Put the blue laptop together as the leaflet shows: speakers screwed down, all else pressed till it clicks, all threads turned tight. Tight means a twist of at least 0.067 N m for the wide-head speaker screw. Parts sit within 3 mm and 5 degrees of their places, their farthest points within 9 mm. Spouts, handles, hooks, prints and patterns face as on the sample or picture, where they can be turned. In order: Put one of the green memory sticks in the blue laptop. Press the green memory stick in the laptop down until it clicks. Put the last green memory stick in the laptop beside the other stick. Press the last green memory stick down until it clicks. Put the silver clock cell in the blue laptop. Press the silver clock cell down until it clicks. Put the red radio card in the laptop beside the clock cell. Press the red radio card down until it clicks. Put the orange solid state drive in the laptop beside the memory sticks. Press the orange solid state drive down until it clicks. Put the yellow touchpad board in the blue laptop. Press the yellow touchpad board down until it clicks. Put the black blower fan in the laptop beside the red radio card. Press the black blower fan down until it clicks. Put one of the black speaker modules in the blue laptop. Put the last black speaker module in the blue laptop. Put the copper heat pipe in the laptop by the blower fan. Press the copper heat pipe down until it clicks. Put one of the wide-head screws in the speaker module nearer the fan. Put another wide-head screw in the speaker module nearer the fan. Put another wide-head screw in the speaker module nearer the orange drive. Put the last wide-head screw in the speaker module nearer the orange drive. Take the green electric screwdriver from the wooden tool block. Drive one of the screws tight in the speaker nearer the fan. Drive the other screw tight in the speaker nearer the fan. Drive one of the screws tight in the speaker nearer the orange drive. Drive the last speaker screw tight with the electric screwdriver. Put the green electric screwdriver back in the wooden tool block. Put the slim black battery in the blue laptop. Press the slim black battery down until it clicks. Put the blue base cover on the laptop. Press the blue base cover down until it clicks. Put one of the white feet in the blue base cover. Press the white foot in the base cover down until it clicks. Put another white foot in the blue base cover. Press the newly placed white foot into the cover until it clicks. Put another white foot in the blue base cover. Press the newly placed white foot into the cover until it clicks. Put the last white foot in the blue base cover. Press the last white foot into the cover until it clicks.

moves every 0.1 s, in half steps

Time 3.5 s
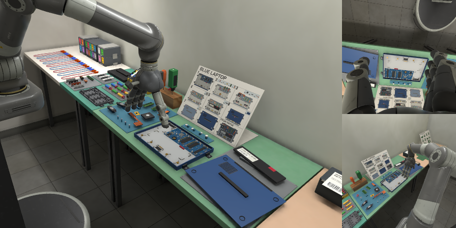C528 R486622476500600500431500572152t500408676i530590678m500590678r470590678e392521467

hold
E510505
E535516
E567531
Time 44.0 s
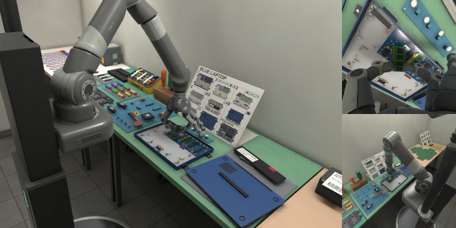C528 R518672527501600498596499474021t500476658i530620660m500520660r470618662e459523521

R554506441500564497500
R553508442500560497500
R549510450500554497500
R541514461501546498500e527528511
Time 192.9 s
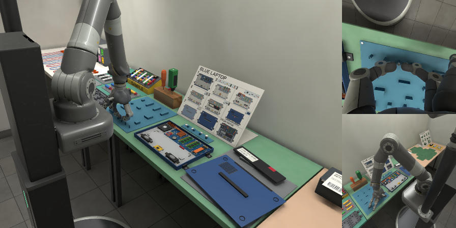C528 R445679564500600499424501565010t500482658i530625657m500515660r470625657e438519525

hold
hold
Rt500505500m500495500
hold
Rt500505500m500495500
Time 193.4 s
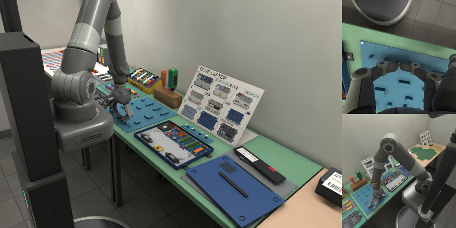C528 R445679563500600500424501565002t500486658i530625657m500511660r470625657e438519525

Rt500504500m500495500
Rt500499500m500498499
Rt500501498i500497503m500496497r500497503
Rt500503497i500493506m500493495r500493506
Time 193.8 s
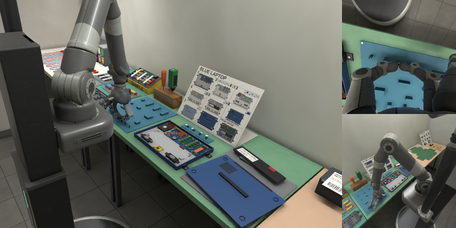C528 R444679564500600500424501565002t500486658i530623658m500510660r470624658e438519525

Rt500504497i500493506m500493496r500493506
Rt500505497i500492506m500492496r500492506
R500494500i500492506r500492506
R500482500i500492506r500492506
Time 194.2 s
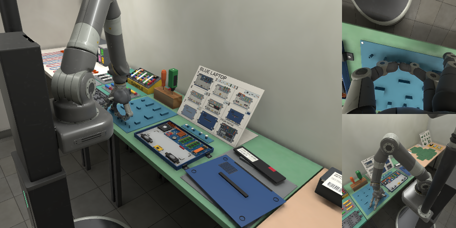C528 R444678564501600500424501565001t500486658i530615665m500510660r470615665e438519525

R509470489500496500500i500492505r500492505
R525464471500492500500i500492505r500492505
R544466450500488500500i500492505r500492505
R560470430500482500500i500492505r500492505
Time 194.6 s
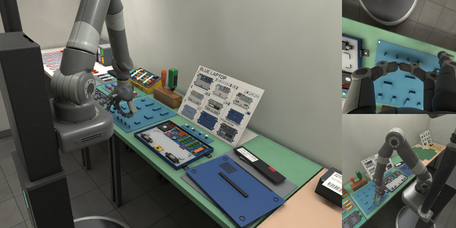C528 R450671558501600500420501560001t500486658i530605671m500510660r470605671e440513516

R572478417500480500500i500493504r500493503
R576486412499480502500
R576492412499478502500r500497501
R576496412500478500500i500498500r500496502
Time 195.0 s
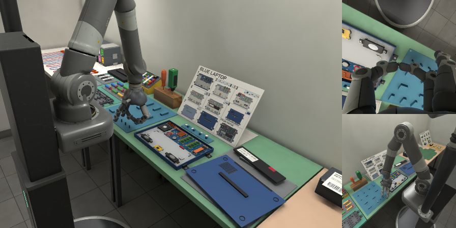C528 R466668539500600500411500546001t500486658i530599675m500510660r470598675e451508502

R576500412498478499500
R578500413498480499500i500498501
R578500413498480499500e536498450
R576502412498478499500e535500449
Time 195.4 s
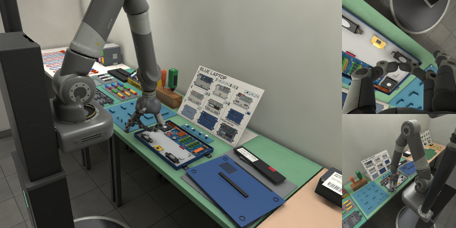C528 R485668517500600500404500529001t500486658i530596676m500510660r470595676e461507490

R576506412498478499500e541504448
R576510412500478500500e545510446
R570514420500480500500e545512452
R560518430498484499500e541516461
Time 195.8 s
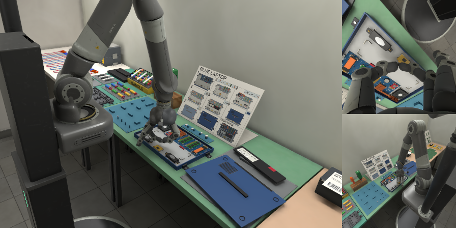C528 R499670501499600501401499515001t500486658i530596676m500510660r470594677e471509477

R542522452498488499500
R521524476
R506520492
hold
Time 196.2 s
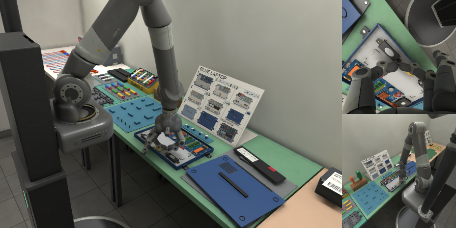C528 R505675494499600500400499509001t500486658i530596676m500510660r470594677e478513474

R502500501500500497500
hold
hold
R498508499497500500500
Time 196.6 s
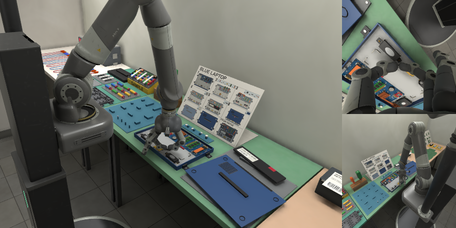C528 R505675494500600500400500509001t500486658i530596676m500510660r470594677e478513475

R498516499
R499516502497500500500
R500512500
R500510500
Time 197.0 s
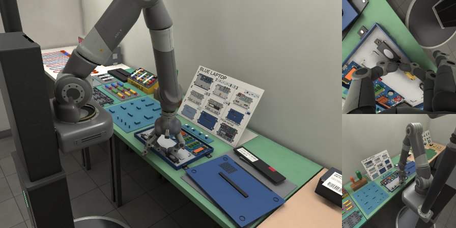C528 R505678493500600498400500509001t500486658i530596676m500510660r470594677e480515478

R499508502
hold
R500504500
Ri500499500
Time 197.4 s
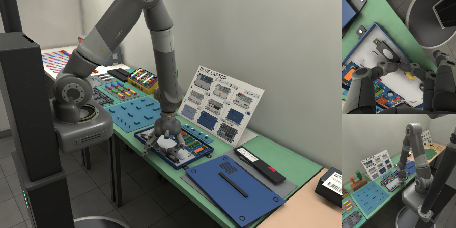C528 R505679494500600498400500509001t500486658i530595676m500510660r470594677e481515479

hold
Rt500503498m500494497
Rt500501499i500501500m500498499
Rt500499500m500501500
Rt500498500m500502500
Rt500497500m500502500
Rt500499500m500502500
hold
Ri500512493m500502500r500513494
Ri500520488m500501500r500517491
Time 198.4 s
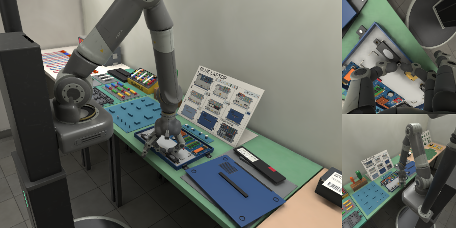C528 R505679494500600498400500509006t500484657i530602673m500514660r470602673e481515479

R500496500i500520487r500517490
R500494500i500516489r500512491
R498490499i500510492r500511491
R498486499i500506495r500510491
